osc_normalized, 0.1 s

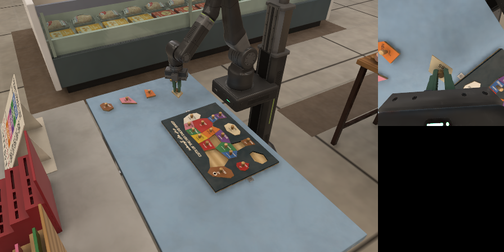R 439 -39 90, 0 -1 -100, -76 65 0, 13. Base. Camera 1014 1163 945, -36 -68 -64, -88 48 -1

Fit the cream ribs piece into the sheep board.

[-0.004, 0.144, -0.001, 0.000, 0.002, -0.018, 1.00, 0.000, 0.000, 0.000]
